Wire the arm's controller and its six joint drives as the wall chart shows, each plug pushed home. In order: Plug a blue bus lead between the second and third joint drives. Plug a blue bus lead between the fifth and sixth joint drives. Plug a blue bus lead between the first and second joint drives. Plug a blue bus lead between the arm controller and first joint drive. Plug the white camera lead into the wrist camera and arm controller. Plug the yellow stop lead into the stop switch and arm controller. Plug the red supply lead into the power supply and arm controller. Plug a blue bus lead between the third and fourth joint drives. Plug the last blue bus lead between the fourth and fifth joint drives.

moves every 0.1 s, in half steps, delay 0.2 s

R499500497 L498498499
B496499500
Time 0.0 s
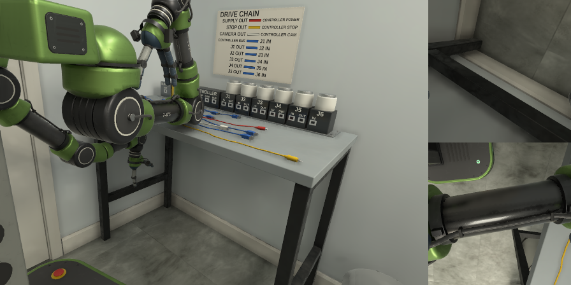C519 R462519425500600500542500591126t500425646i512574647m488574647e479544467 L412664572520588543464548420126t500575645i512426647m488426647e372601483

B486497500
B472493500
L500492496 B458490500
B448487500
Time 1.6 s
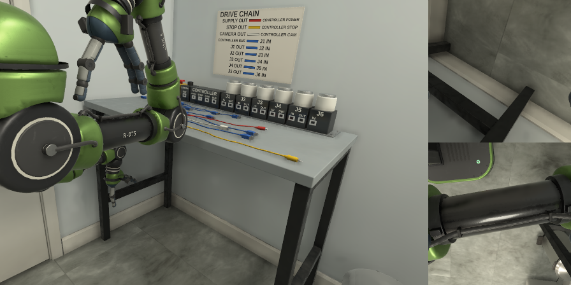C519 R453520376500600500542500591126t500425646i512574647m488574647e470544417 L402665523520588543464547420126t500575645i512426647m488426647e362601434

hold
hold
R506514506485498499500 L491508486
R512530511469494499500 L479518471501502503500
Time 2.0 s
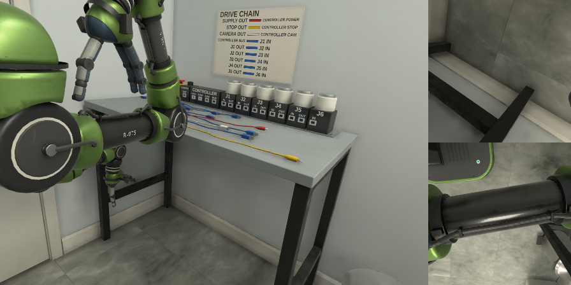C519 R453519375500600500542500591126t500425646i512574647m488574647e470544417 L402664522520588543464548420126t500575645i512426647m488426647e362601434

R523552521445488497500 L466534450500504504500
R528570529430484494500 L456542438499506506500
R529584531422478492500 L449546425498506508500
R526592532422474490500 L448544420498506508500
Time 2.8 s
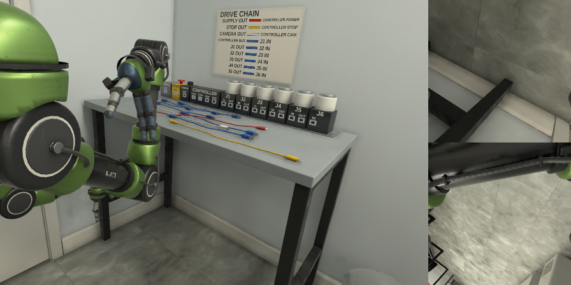C519 R461542382515574434526562574126t500425646i512574647m488574647e451592401 L389676502516590541456544422126t500575645i512426647m488426647e353617414

R514626512427458488500 L443522408498506508500
R512628504431458490500 L445516409498504508500
R508612498443462492500 L452512420499504506500
R506588492458470493500 L465506438
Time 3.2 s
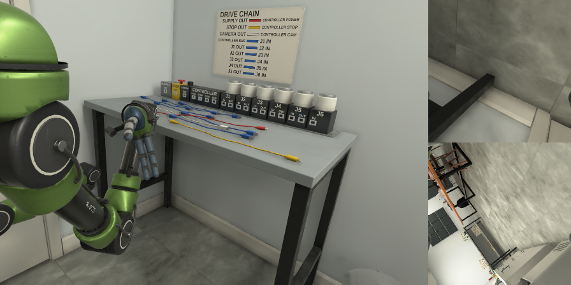C519 R464562384537537415517587546126t500425646i512574647m488574647e440614376 L379680486514591540452541423126t500575645i512426647m488426647e346623398

R504552493477482497500 L479502464499502502500
hold
L496500495499500502500
hold
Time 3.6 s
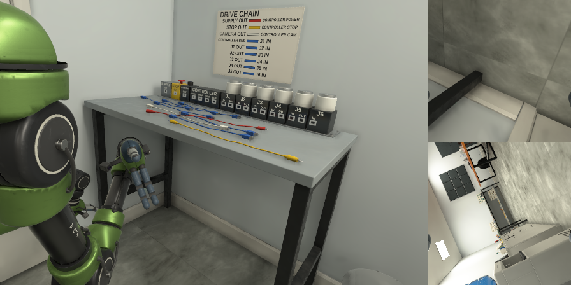C519 R465573383549519415515594530126t500425646i512574647m488574647e437621361 L374681478513591539450541423126t500575645i512426647m488426647e342625390

hold
hold
hold
hold
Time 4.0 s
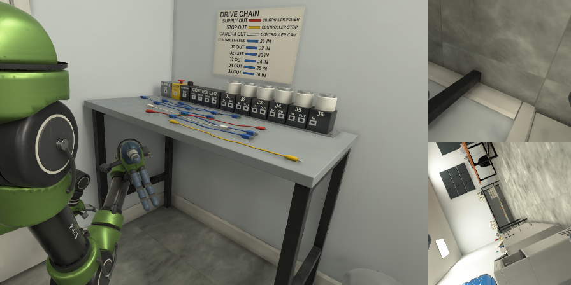C519 R465573383549520415515594530126t500425646i512574647m488574647e437621361 L374681478512591539450540423126t500575645i512426647m488426647e342625391

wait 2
R499496497 L500496500
R499492497e500492500 L500490500e501492503
R501482498e500482500 L500480500e502482501
R501472498e500470500 L501470498e500470500
R501462498e500460500 L501460498e500460500
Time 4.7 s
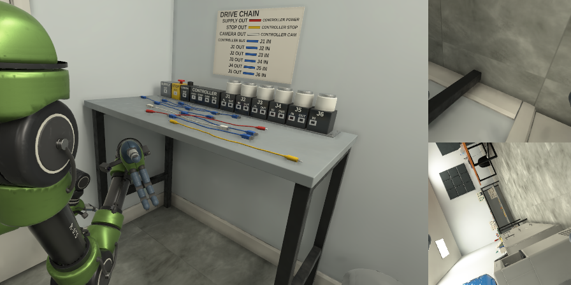C519 R465572383549520415515594530126t500425646i512574647m488574647e437620361 L374680478512591539450540423126t500575645i512426647m488426647e342624391

R498452499e500452500 L501452498e500452500
R498442499e501446503 L500442500e501448503
R498432499e501444507 L500434500e501446503
R501436498e500446504 L500436500e501446503
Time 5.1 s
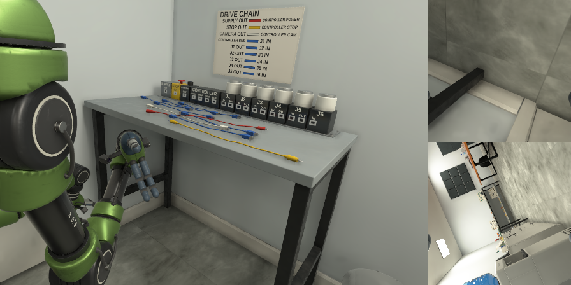C519 R465565383549520415515594530126t500425646i512574647m488574647e437613361 L374672478512591539450540423126t500575645i512426647m488426647e342616391

R501440498e501446503 L500438500e502446501
R501446498e500446500 L500442500e500446500
R499446497e500446500 L500444500e500446500
R499448497e501446498 L499448497e500446500
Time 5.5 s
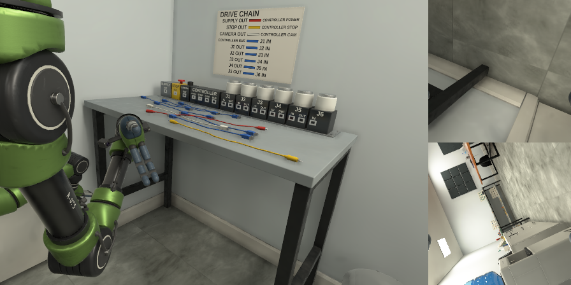C519 R465554383549520415515594530126t500425646i512574647m488574647e437603362 L374662478512591539450540423126t500575645i512426647m488426647e342607391

R499446497e500446500 L499446497e500446500
R501444498e500446500 L499444497e500446500
R501446498e500446500 L500444500e501446503
R501444498e500446500 L500444500e501446503
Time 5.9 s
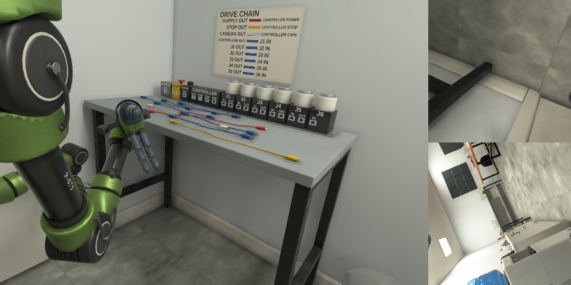C519 R465545383549520415515594530126t500425646i512574647m488574647e437594362 L374653478512591539450540423126t500575645i512426647m488426647e342598391

R499448497e500446500 L500446500e501446503
R499444497e500446500 L500444500e502446501
R498446499e500446500 L501446498e500446500
R500444500e499446502 L501444498e500446500
